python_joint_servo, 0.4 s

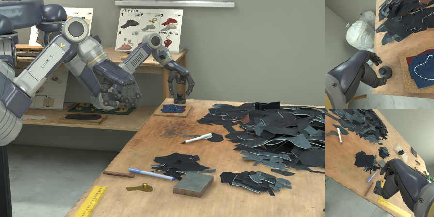R joints 60 68 -50 112 59 -101 26, 470 -274 173, 0 0 -100, 100 9 0, 10, tips 18 29 106, 18 65 108, 6 43 74, -10 40 66, -22 39 59. L joints 33 41 12 87 7 -94 -22, 497 502 47, 0 0 -100, -94 -34 0, 47, tips 15 -18 124, 23 -80 126, 6 -80 125, -10 -41 65, -21 -39 59. Torso joints 424. Base. Camera 851 -1585 532, -19 95 -25, 98 20 0
right.servo_j([1.039, 1.193, -0.876, 1.954, 1.038, -1.768, 0.447])
right.gripper.move(0.010)
right.move_thumb(0.018, 0.029, 0.106)
right.move_index(0.018, 0.065, 0.108)
right.move_middle(0.006, 0.043, 0.074)
right.move_ring(-0.010, 0.040, 0.066)
right.move_little(-0.022, 0.039, 0.059)
left.servo_j([0.582, 0.720, 0.202, 1.525, 0.117, -1.638, -0.380])
left.gripper.move(0.047)
left.move_thumb(0.015, -0.018, 0.124)
left.move_index(0.023, -0.080, 0.126)
left.move_middle(0.006, -0.080, 0.125)
left.move_ring(-0.010, -0.041, 0.065)
left.move_little(-0.021, -0.039, 0.059)
torso.move(0.424)
base.move(0.000, 0.000, 0.000)

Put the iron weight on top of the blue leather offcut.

right.gripper.move(0.011)
left.servo_j([0.581, 0.699, 0.205, 1.522, 0.122, -1.614, -0.385])
left.gripper.move(0.026)
left.move_thumb(0.016, -0.026, 0.123)
left.move_index(0.023, -0.072, 0.125)
left.move_middle(0.006, -0.073, 0.125)
left.move_ring(-0.010, -0.040, 0.065)
